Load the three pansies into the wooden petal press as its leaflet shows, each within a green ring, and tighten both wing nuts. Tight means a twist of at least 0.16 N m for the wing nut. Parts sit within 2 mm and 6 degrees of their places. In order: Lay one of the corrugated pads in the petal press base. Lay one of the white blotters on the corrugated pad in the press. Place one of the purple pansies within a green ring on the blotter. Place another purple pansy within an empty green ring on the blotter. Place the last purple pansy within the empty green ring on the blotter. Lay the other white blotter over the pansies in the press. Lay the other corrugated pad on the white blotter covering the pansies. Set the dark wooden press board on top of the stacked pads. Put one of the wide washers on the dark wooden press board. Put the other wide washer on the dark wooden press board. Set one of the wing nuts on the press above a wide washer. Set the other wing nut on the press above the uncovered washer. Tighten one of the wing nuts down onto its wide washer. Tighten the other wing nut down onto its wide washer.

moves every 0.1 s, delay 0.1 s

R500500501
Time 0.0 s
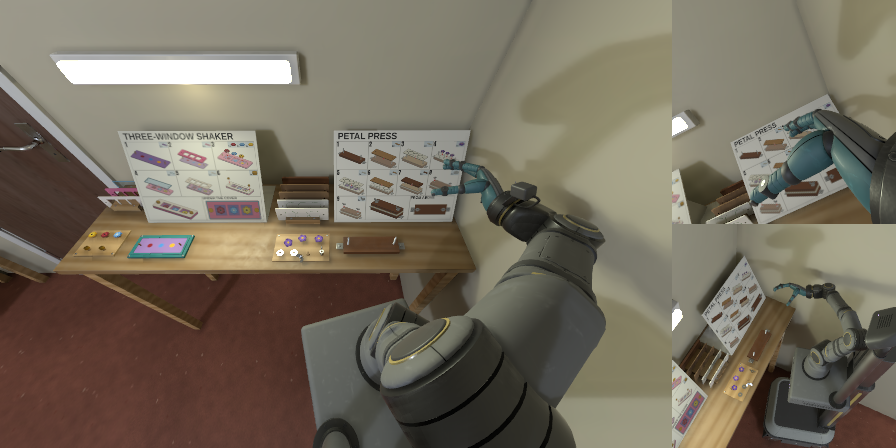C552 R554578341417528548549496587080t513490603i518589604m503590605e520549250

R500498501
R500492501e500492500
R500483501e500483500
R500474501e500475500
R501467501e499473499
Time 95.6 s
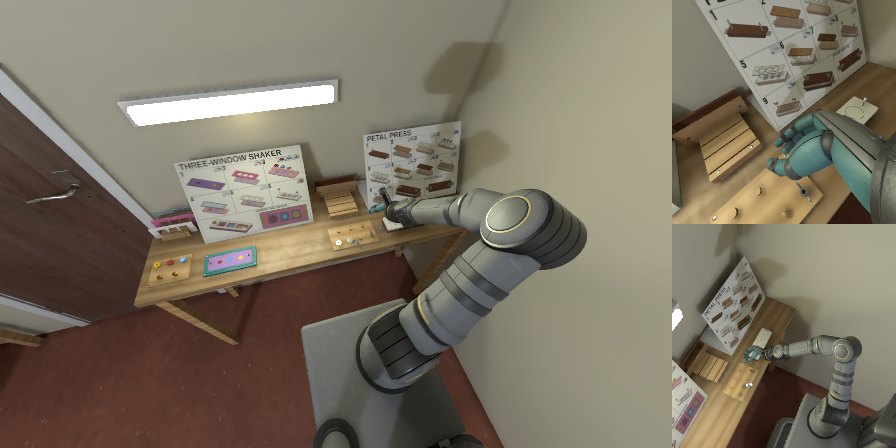C553 R529654384431566530562532571017t513525604i518554606m503554605e562563295

R480497513506483484500
R480498513506483484500
R480497514506483484500
R480498515507483484500
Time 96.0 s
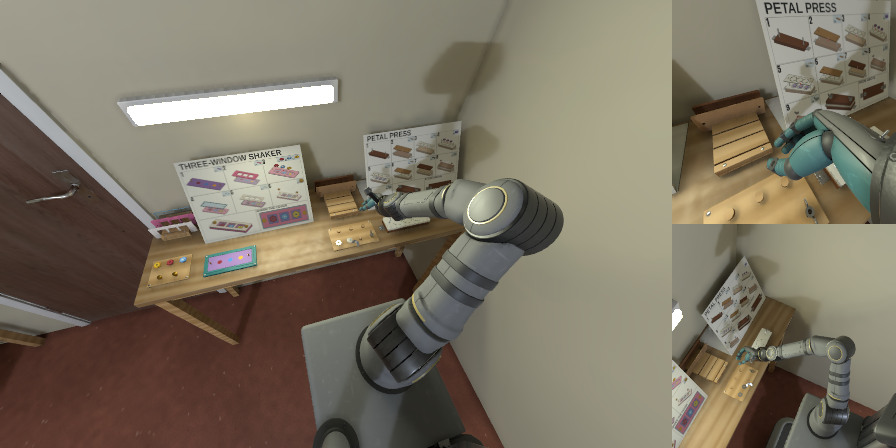C553 R522653388440577522549514586017t513525604i518554606m503554605e556562300

R480497516507484484500
R480498516507484484500
R480498517506484483500
R480498520506484483500
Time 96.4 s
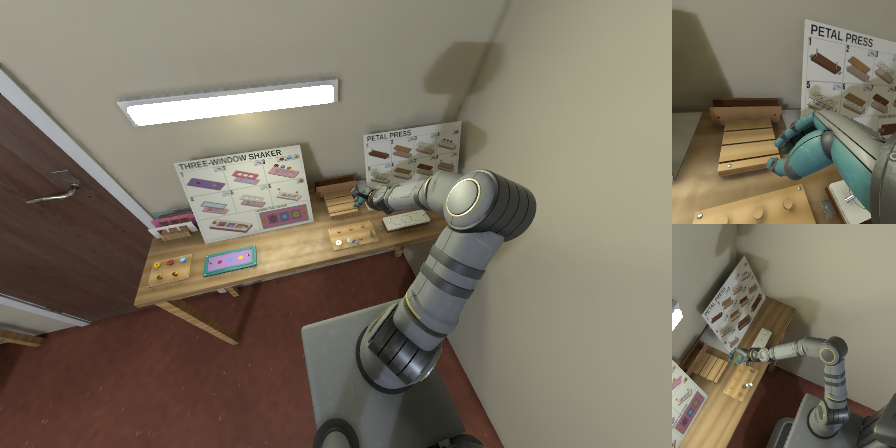C553 R516653393450585518535500594017t513525604i518554606m503554605e551562304

R480498523506483483500
R480498526507483483500
R481499531507484483500
R480500535507484483500
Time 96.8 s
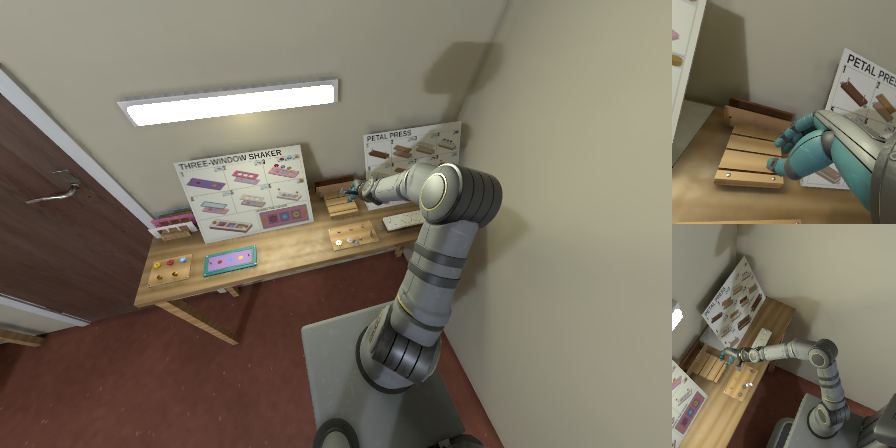C553 R510653400465592516514488598017t513525604i518554606m503554605e543563309

R481500543507485483500
R481501548507485483500
R482503550507485483500
R483505548507486484500
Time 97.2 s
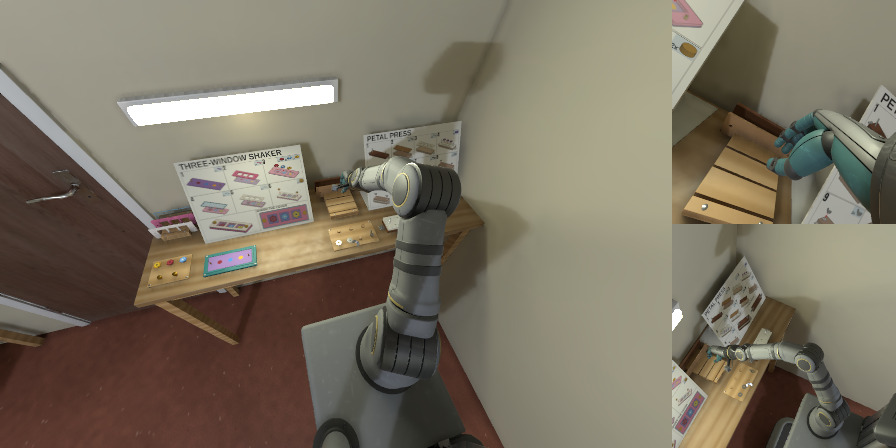C553 R503653416482597519490479597017t513525604i518554606m503554605e531571320

R487510539505489488500
R491514528504493492500
R495518517
R498518510
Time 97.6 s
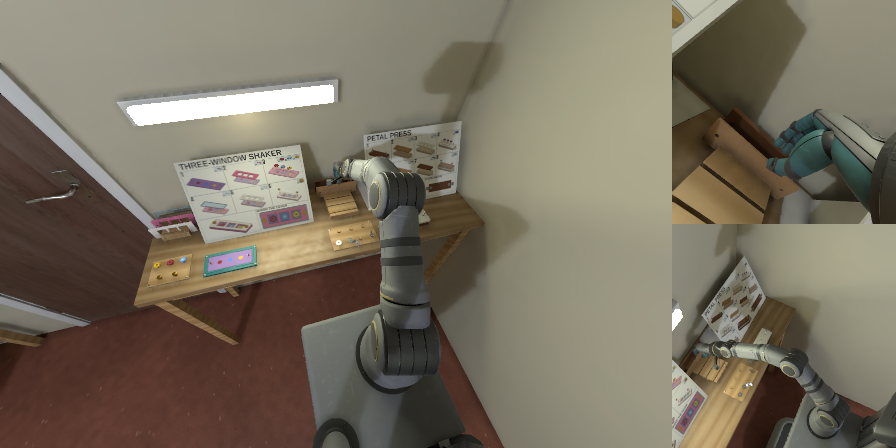C553 R499656427493597522476477594017t513525604i518554606m503554605e526579326

R500513505
hold
hold
hold
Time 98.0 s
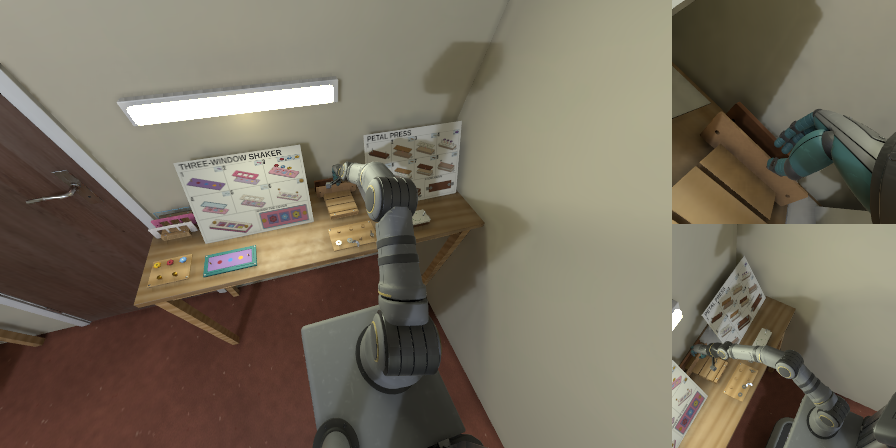C553 R498661430494597523475476594017t513525604i518554606m503554605e526584328

R500500500
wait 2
R500507501
R500514503
R500519504
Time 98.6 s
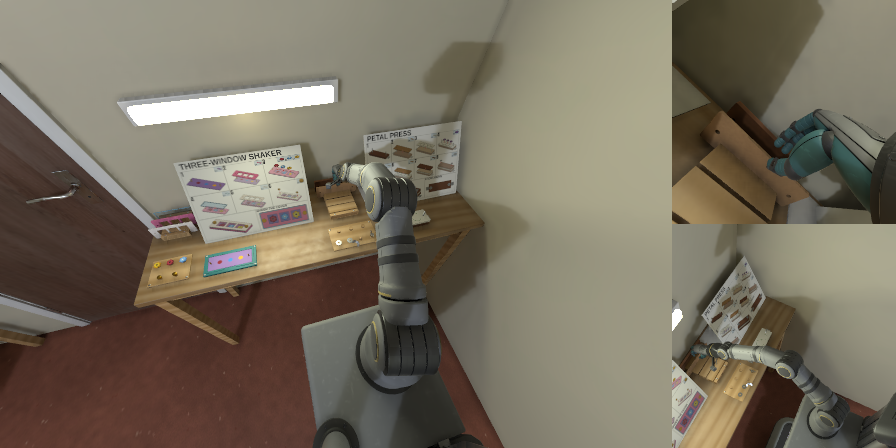C553 R498662430494597523475476594017t513525604i518554606m503554605e526585328

R500518504
R500512502
R500506501
hold
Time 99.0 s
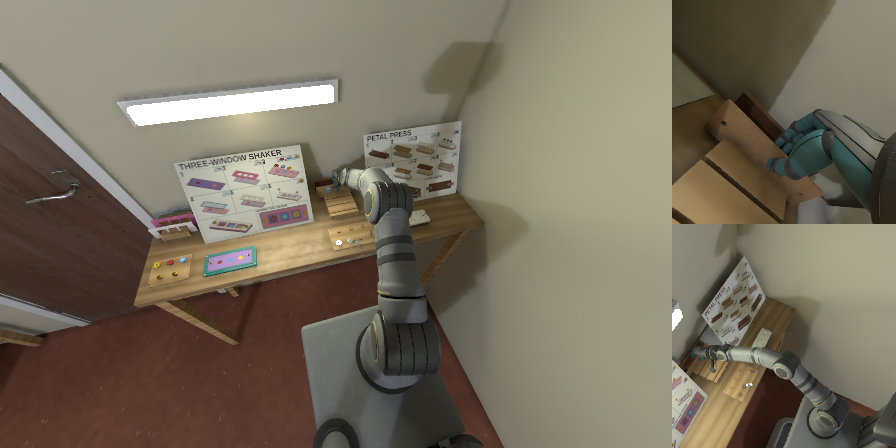C553 R498668431494597523475476594017t513525604i518554606m503554605e526589330

Rt500503500i500496499m500498500
Rt500505500i500494499m500496500
Ri500494500m500496500
Rt500504500m500496500
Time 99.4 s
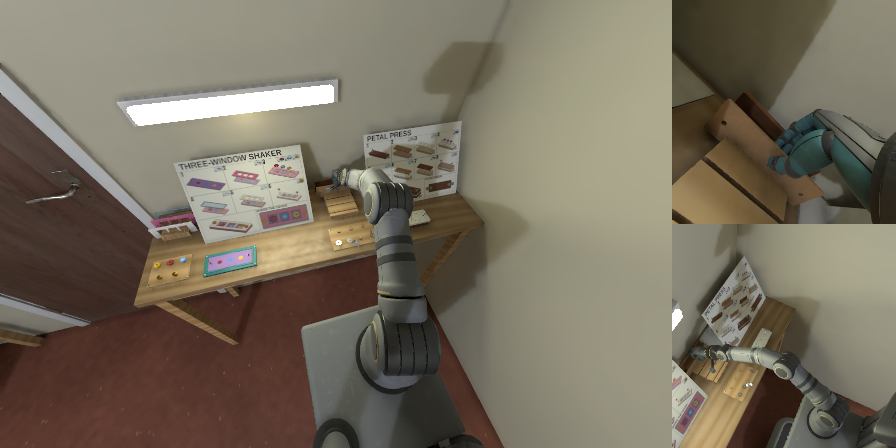C553 R498668432494597523475476594011t513528604i518550605m503552605e526590330

Rt500504500i500496500m500496500
Rt500504500i500494500m500496500
Rt500504500m500495500
Rt500499500i500498500m500495500
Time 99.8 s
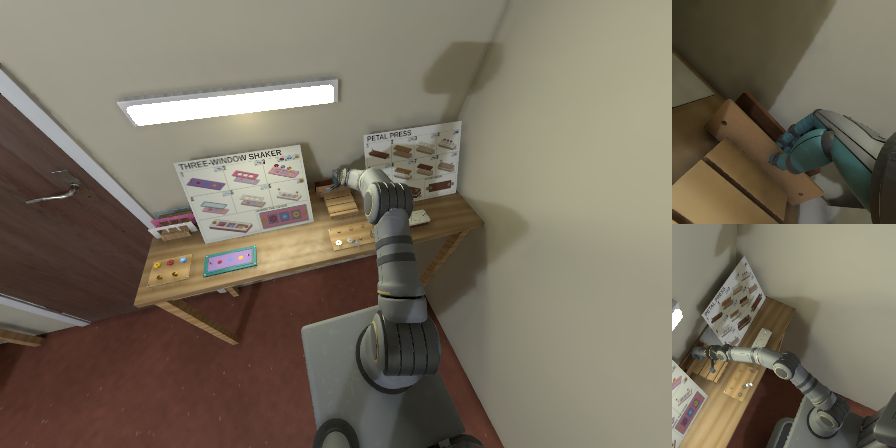C553 R498668432494597523475476594002t513531605i518545606m503547605e526590330

Rt500499500i500500499m500495500
Rt500505498i500495498m500500499
Rt501511497i499493498
Rt501513496i499492498m500500499
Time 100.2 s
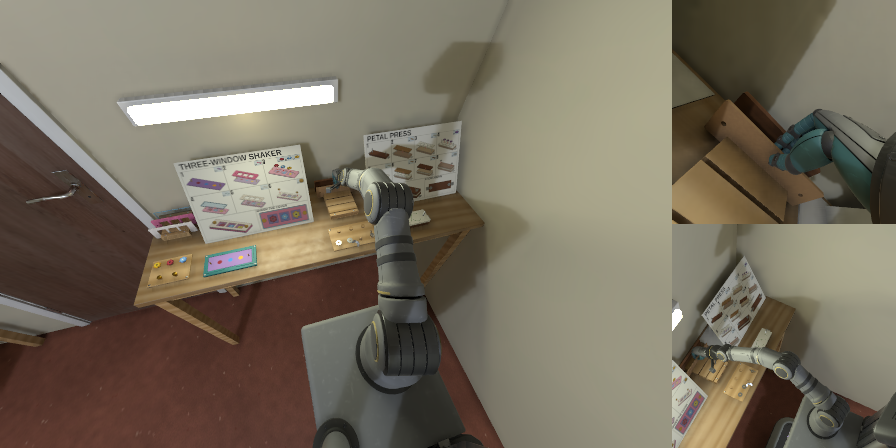C553 R498668432494597523475476594001t513531605i518544605m503545605e526590330

R500500500m500498499
Rt501510497i499491497
hold
hold
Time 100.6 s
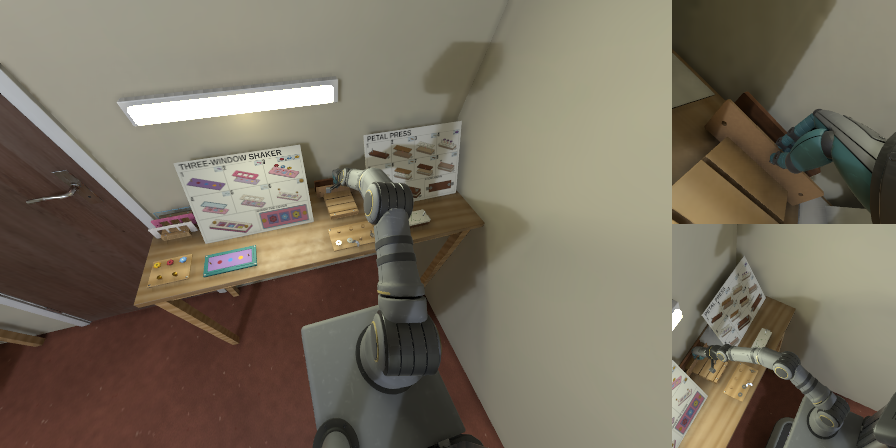C553 R498668432494597523475476594000t513532605i518544606m503545605e525590330

R500490500
R500478500
R501462499
R502453496500500501500
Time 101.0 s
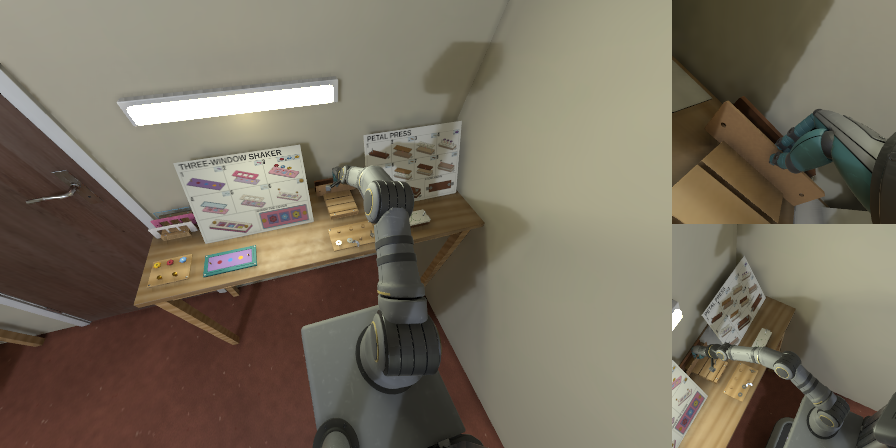C553 R498664431494597523475476594000t512532605i518544606m503545605e525588330

R505451487499504505500
R509456478497508510500i500494498
R512468469495512514500
R514479466495514517500
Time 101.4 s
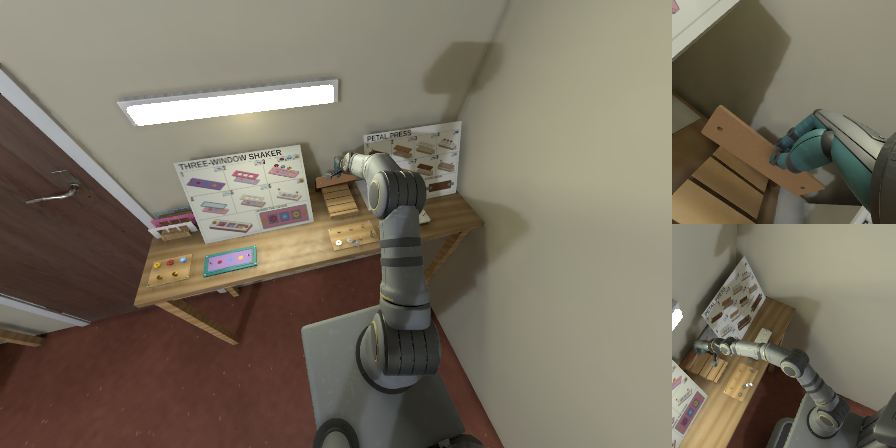C553 R500647425486597522484476596000t512531605i518543606m503546605e528574322

R515487464494515518500
R515490464494516518500
R515492465494516518500
R516493466494515518500
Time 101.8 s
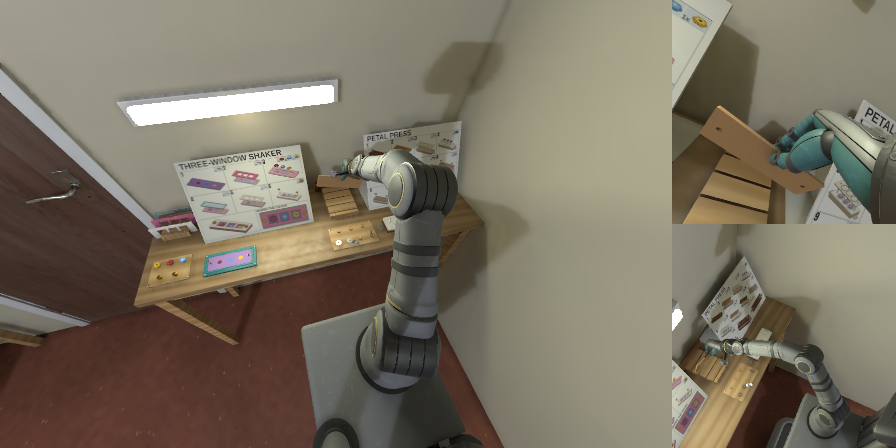C553 R504643413470593520506481598000t512532605i518543606m503546605e534564313

R517494468494515518500
R519495470494515518500
R519496471494516518500
R520498473495516518500
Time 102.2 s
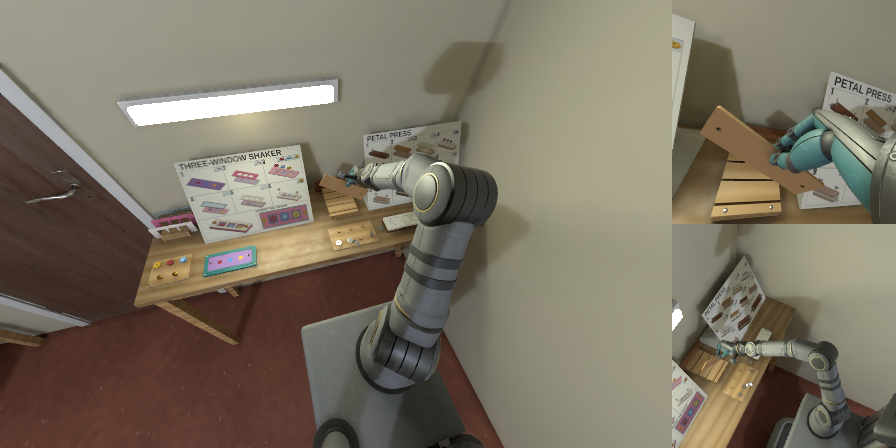C553 R510641403454587521527491596000t512532605i518543606m503546605e542559305

R521499475495515518500
R522500476495515518500
R523501478494515517500
R524502479494516517500
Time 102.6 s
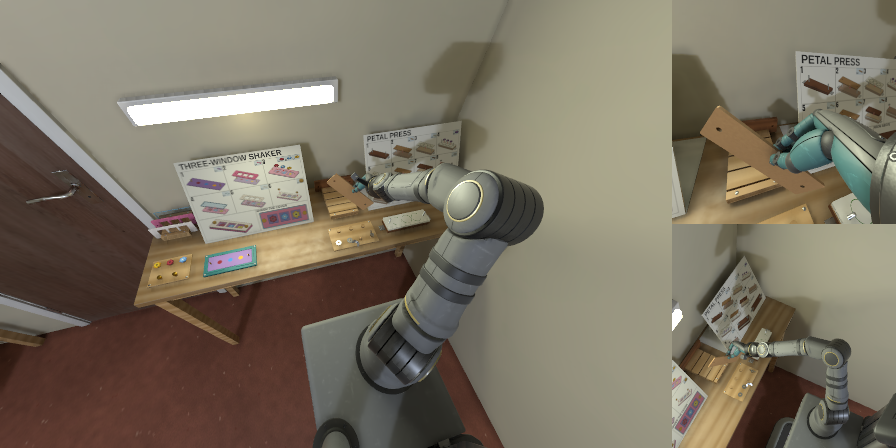C553 R516640395443578525543503590000t512532605i518543606m503546605e549558299

R524503480494516517500t503511496
R525503481495516518500
R525504483495515518500
R524505485495515518500
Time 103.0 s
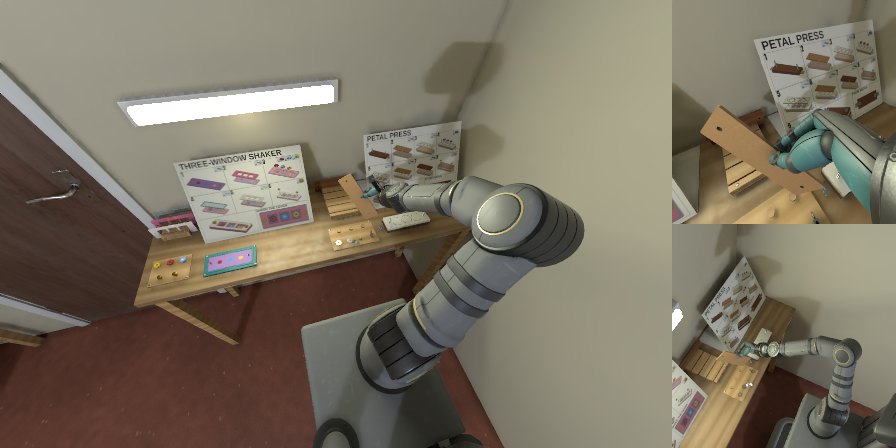C553 R525641388432566533558521579000t513532605i518543606m503546605e560559291

R524505487494516518500
R524506488494516517500
R524507490494516517500
R524507491495516517500
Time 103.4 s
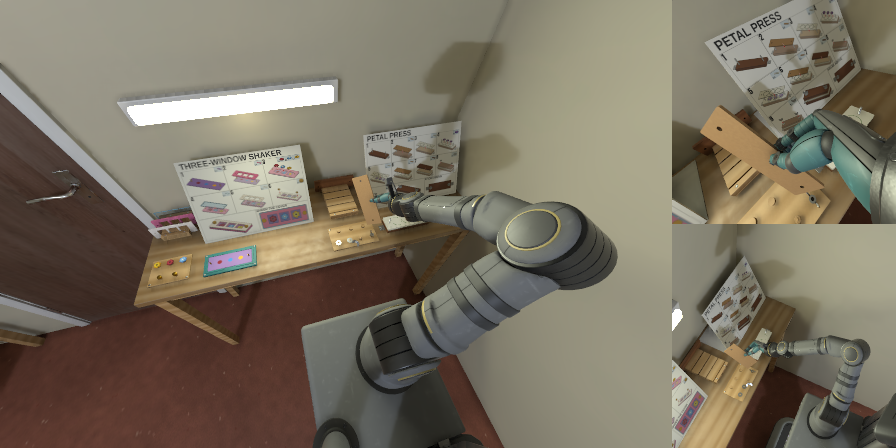C553 R533643384427554542566538565000t513532605i518543606m503546605e566562285

R524508493495516518500
R523508494495516517500
R523509496495516517500
R523509497495516517500
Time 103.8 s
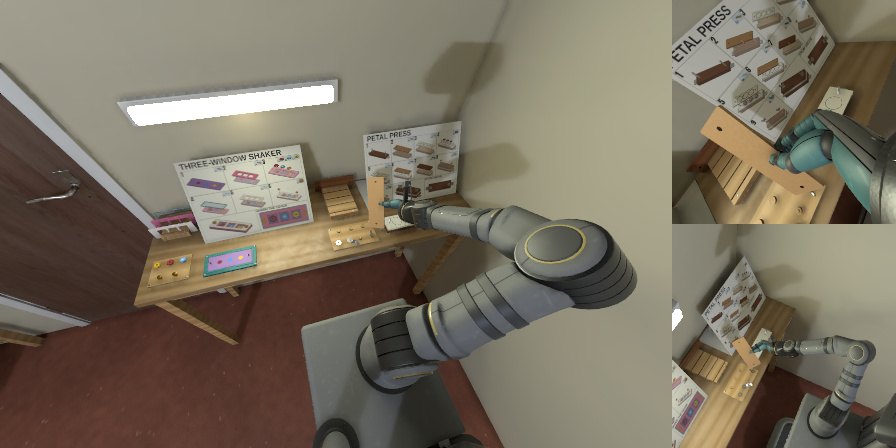C553 R541645382426541554567555549000t513532605i518543606m503546605e572566282

R524510498495517517500
R523510498495516517500
R522510498494516517500
R522511499494516517500
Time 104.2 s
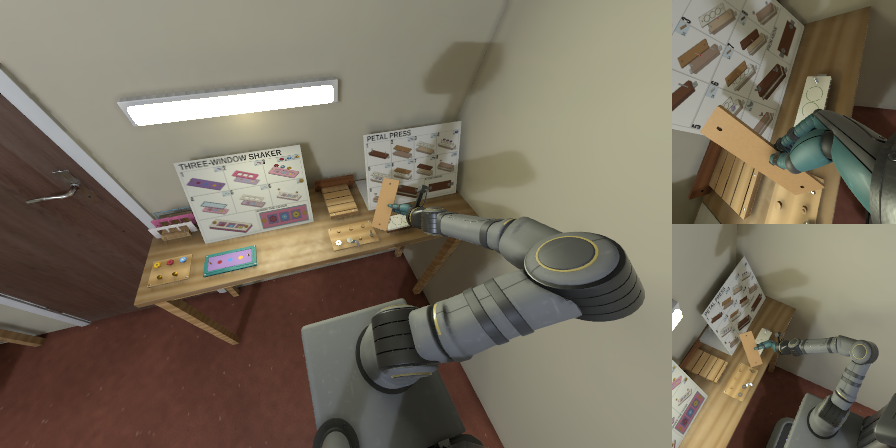C553 R548648382430531564563569535000t513532605i518543606m503546605e575568280

R521511500495517517500
R520512501495517517500
R519512501495517517500
R518512502495516517500
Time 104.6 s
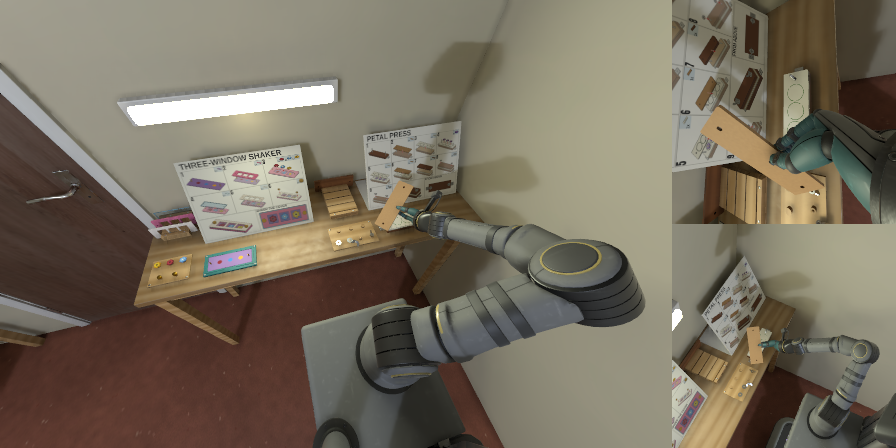C553 R556652382439521577551584517000t513532605i518543606m503546605e578572280

R518513503495517517500
R517513503495517517500
R517514503495517517500
R516514504495517517500
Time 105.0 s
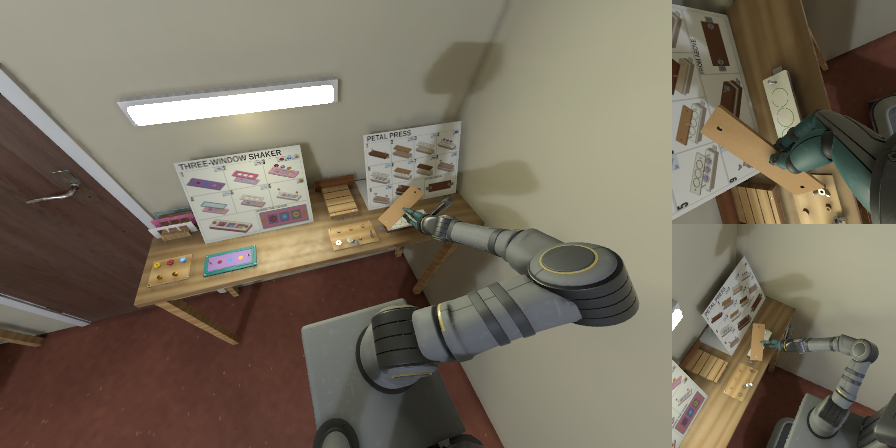C553 R562655383450515585537593505000t513532605i518543606m503546605e580574280

R516515504494516516500
R515515504494516516500
R513516504495515515500
R509518503496513513500
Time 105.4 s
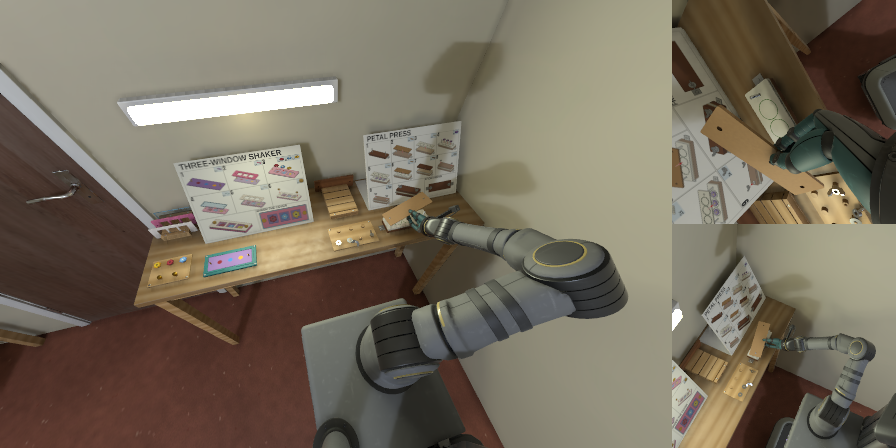C553 R568661384466512593515599492000t513532605i518543606m503546605e581577284

R506519502497510510500
R502517501498507506500
R500512500499504504500
hold
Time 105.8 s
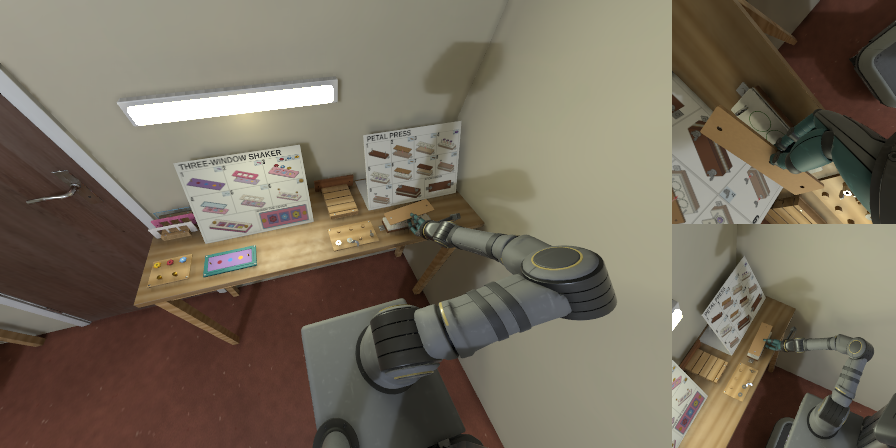C553 R570667385474512596505599489000t513532605i518543606m503546605e584582284

R500502500
Rt503512496m501497498
hold
hold
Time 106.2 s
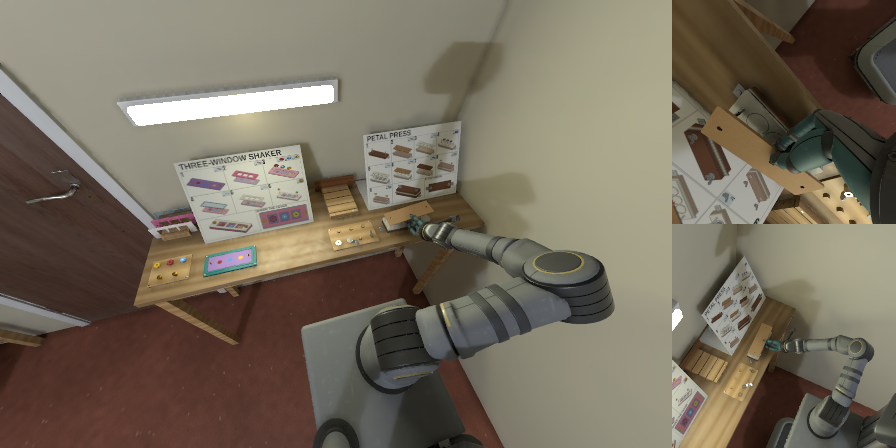C553 R570667385475512596504599489000t513532605i518543606m503545605e586584284

hold
R500501501499500502500
R500502501498501505500
R499502501498502507500
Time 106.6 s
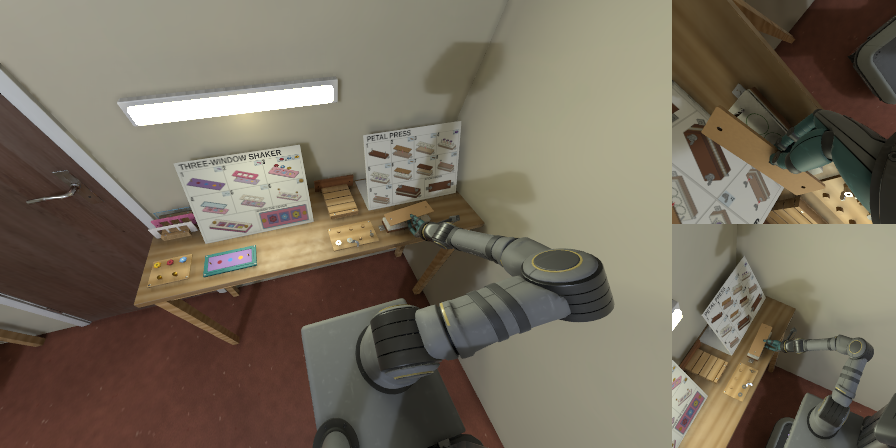C553 R570668385475512596502599488000t513532605i518543606m504545604e584583285

R499502501497502507500
R499502501498502507500
R500502501498501506500
R500503500
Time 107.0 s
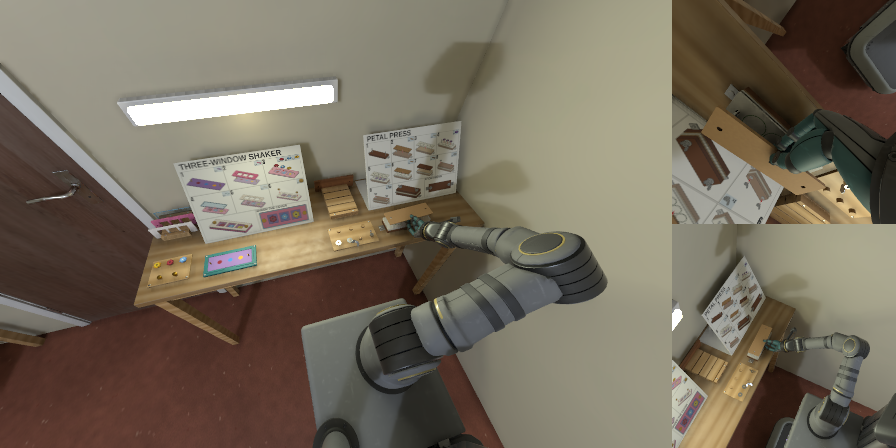C553 R570669385476513596494599485000t513532605i518543606m504545604e581579290

R500503500
R499504500
R499504500
R500505500
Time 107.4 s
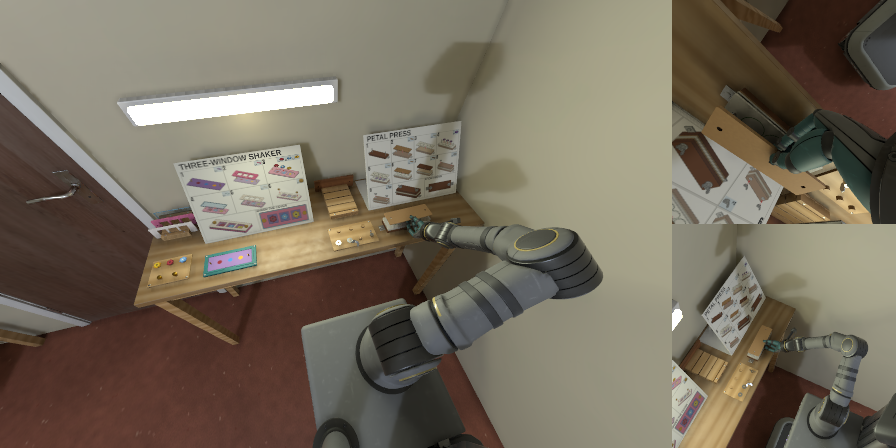C553 R570670385475513596492599485000t513532605i518543606m504545604e581580290

R500505500499500500500
R500504500493500499500
R499500501487500497500
R499495502483500495500
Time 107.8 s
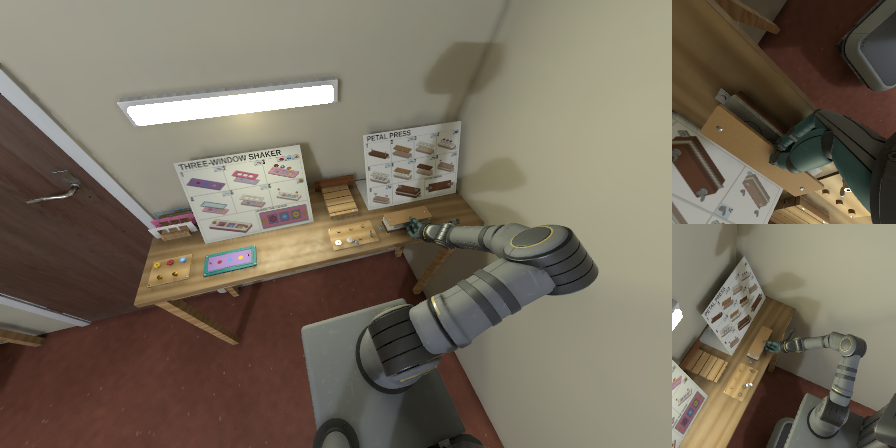C553 R570672385475517595492598481000t513532605i518543606m504545604e580580292

R499492503483501495500
R500492503488501496500
hold
hold
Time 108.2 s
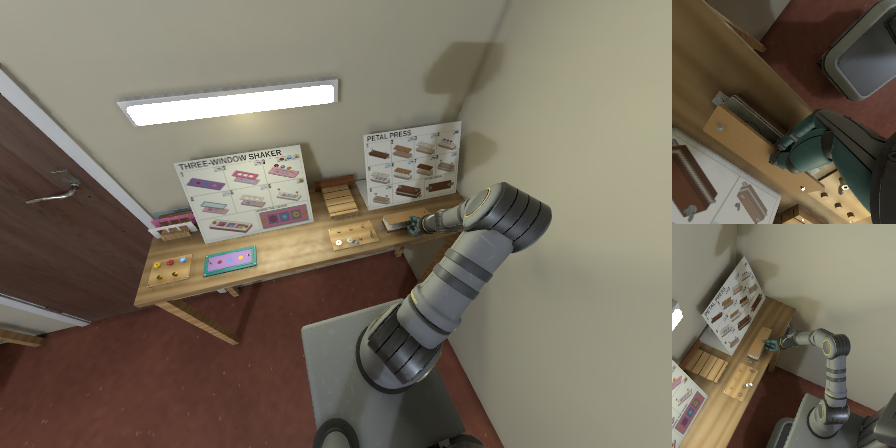C553 R570670385477535591497593464000t513532605i518543606m504545604e561569305

hold
Rt503512496m500498500
hold
hold
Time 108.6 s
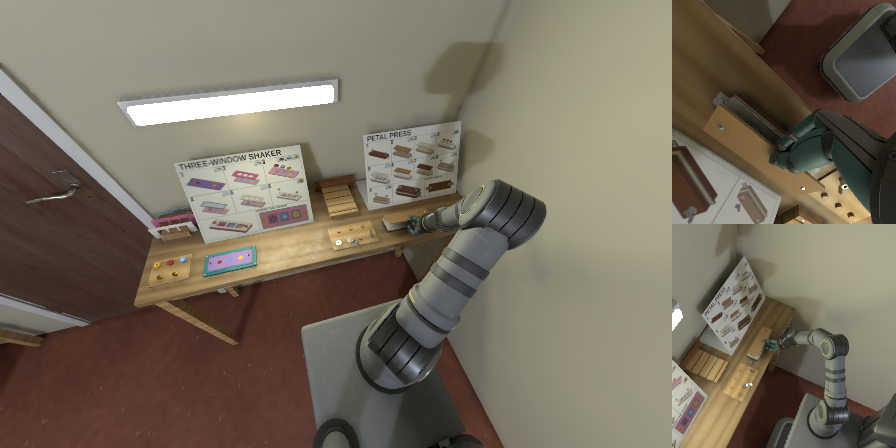C553 R570670385477535591498593463000t513532605i518543606m504546605e561568305

Rt502506498i499497499m500499499
R500499500t499500500i500499500m500500499
R500498500t500499500i500501500m500501499
R500497500t500498500i500502500m500502500
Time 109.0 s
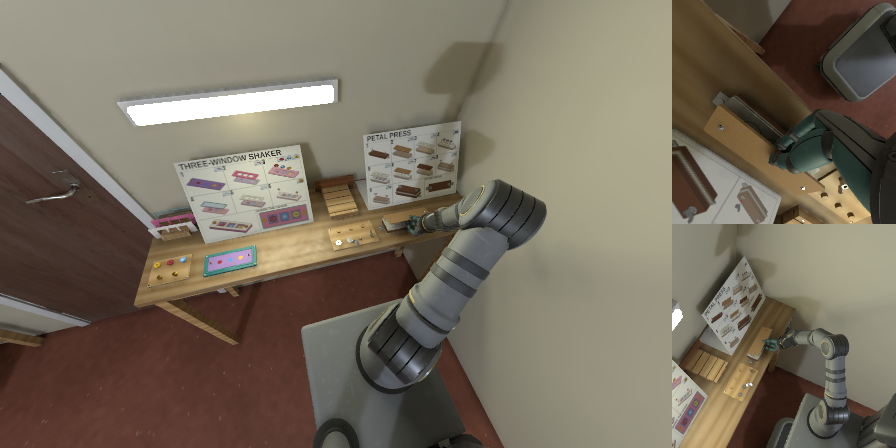C553 R570670385477535591498593464002t513530605i518544606m504546605e561568305

R500497499i500502500m500503500
R501498497t500498499i500503500m500503500
R502499495t500496500i500508500m500505501
R502499492t500499500i500506500m500502501
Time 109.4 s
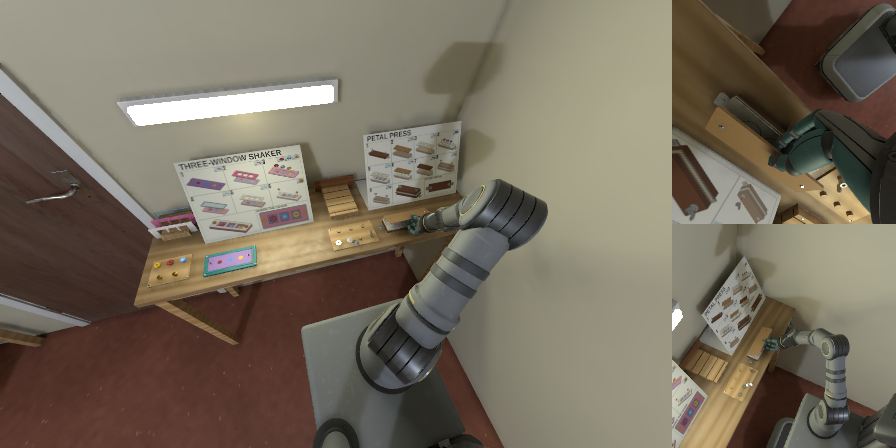C553 R570669384477535591498593464006t513529604i518546606m504549604e560568304

R502499490t500496500i499508499m500504500
R502499488i499504500m500503500
R503498488
R502496488t500499500
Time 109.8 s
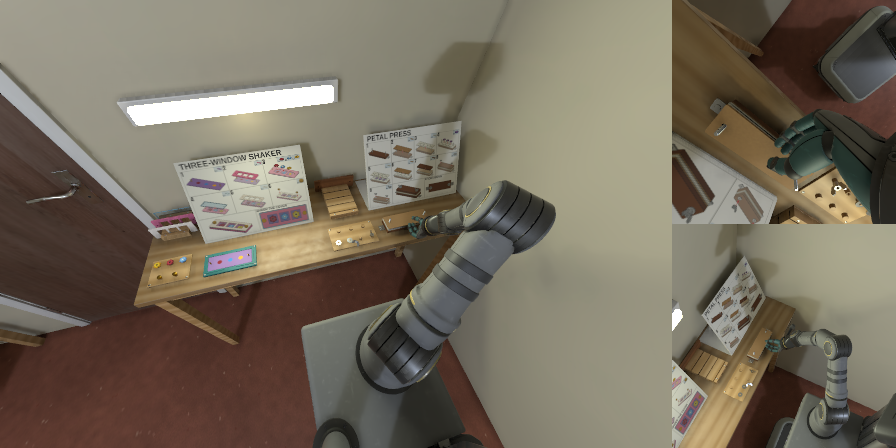C553 R571669380477535591498593464017t513525604i518554606m504554605e561566302

R500494490
R498493492
R498493495
R498494496
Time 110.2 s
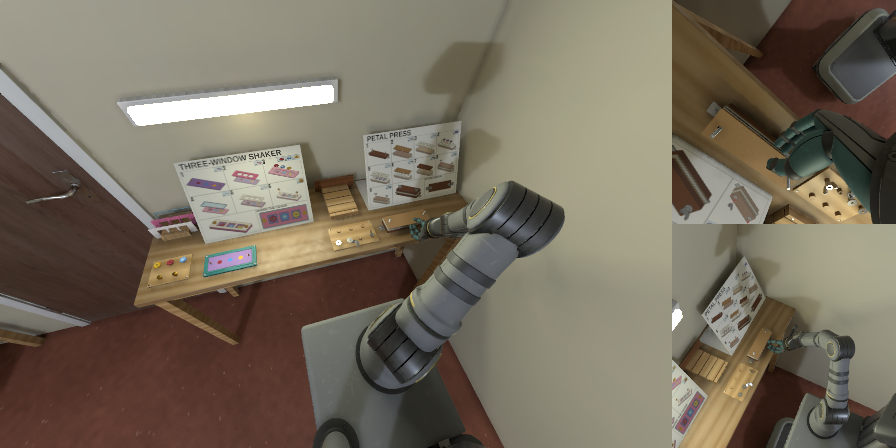C553 R571667378477535591498593464017t513524604i517554606m504554605e560565300

hold
hold
hold
hold
R496496500502494496500
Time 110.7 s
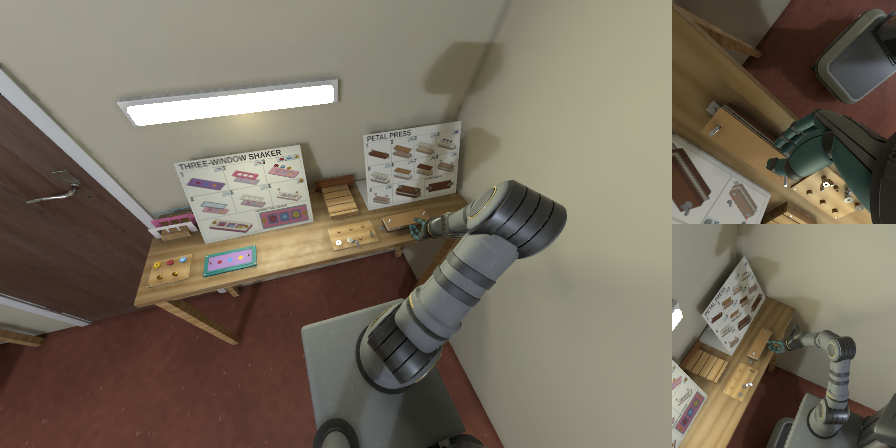C553 R571666377477535591498593464017t513524604i517554606m504554605e559563298

R493492499504488493500
R489489498506483489500
R487488499507481488500t500498500i500501499m500502500
R487489500507480487500
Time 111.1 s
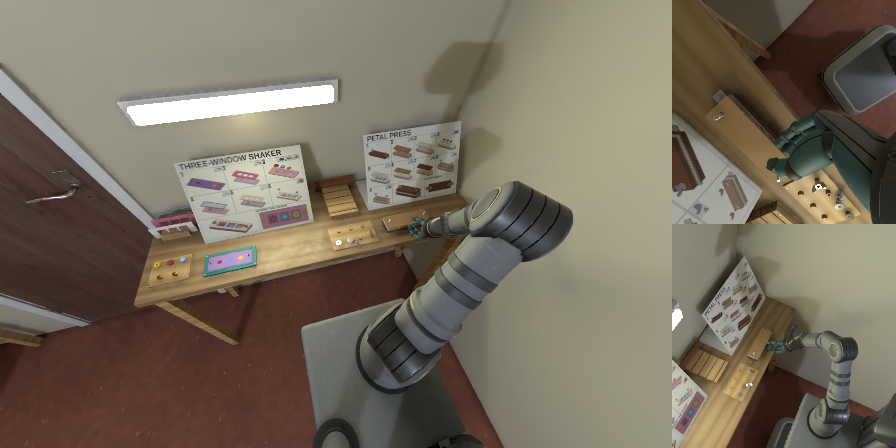C553 R568663376468533589510594469017t513524604i517554606m504554605e559562297

R486490500506481487500
R485491501506481487500i500501500
R483492502507481487500
R483493503507481487500
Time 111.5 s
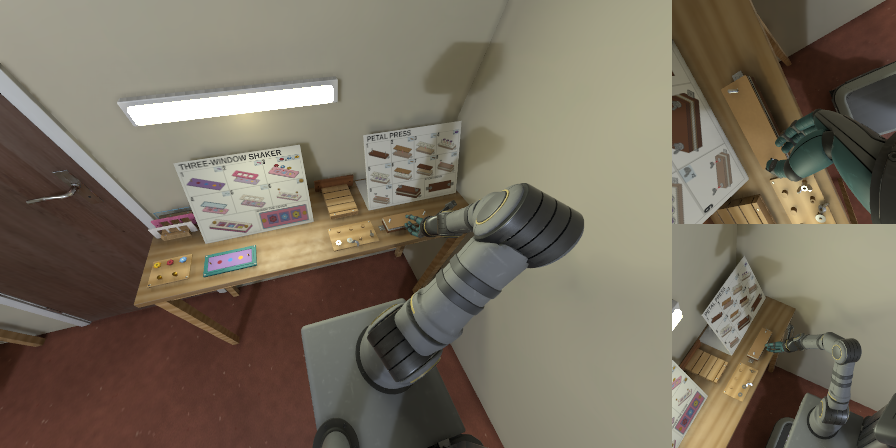C553 R563660376454533582531593480020t512523604i517555605m504556605e559560294

R482494504507481487500
R482495504507481486500
R480496505507482486500
R480496505507482486500
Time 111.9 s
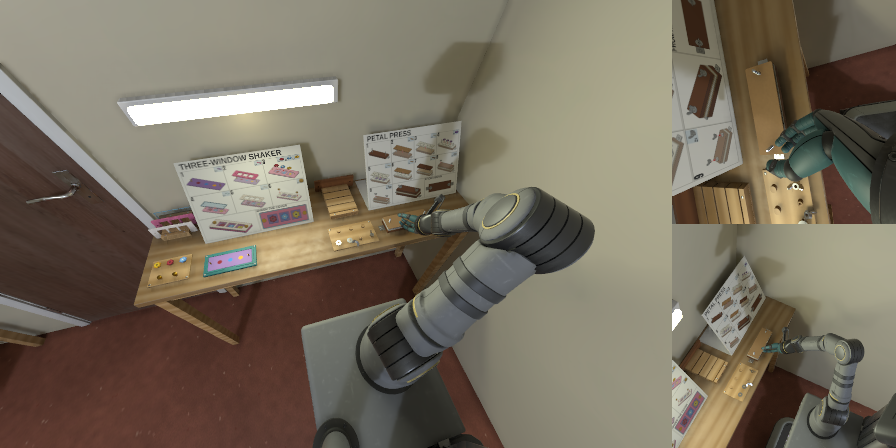C553 R556658377441534573548588497020t512523604i517556605m504556605e560560291

R480496506506482486500
R480496506506481486500
R480496506506481486500
R480496506507482487500
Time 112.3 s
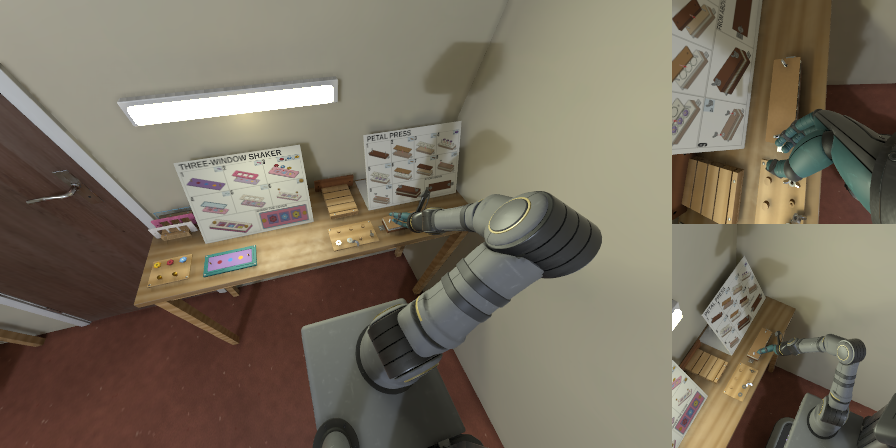C553 R548657378432541561562577518020t512523604i517556605m504556605e562561290

R480496505507482487500
R480496506507482486500
R479496506507482486500
R479496507507482486500
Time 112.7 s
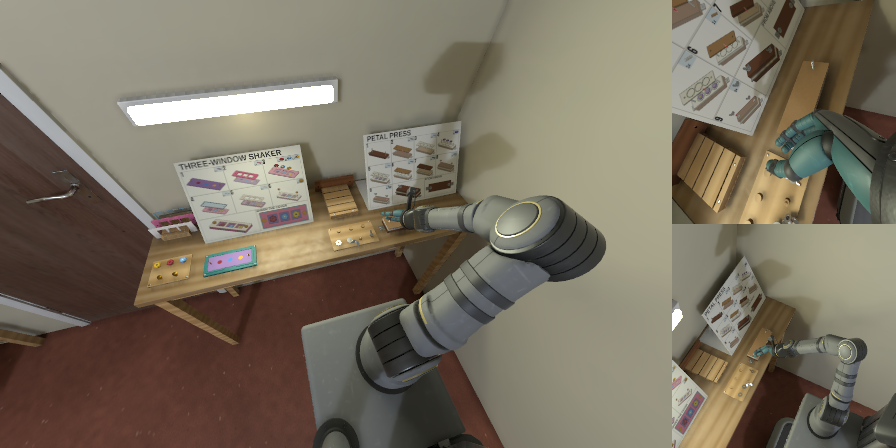C553 R541656380427548549567564537020t512523604i517556605m504556605e564562290

R479496507506482486500
R479496508506482486500
R479496509507482485500
R480497510507482485500
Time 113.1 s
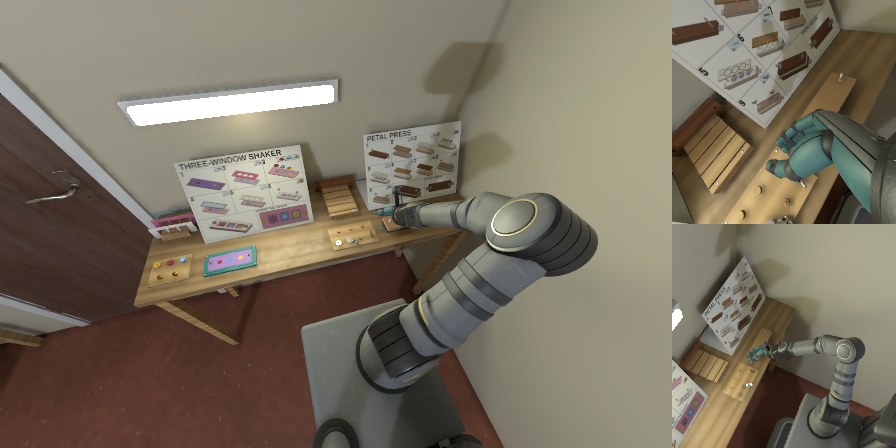C553 R535655381427556539567551554020t512523604i517556605m504556605e564563292

R480497511507482485500
R480497512506482485500
R479496512506483485500
R480497512507483485500
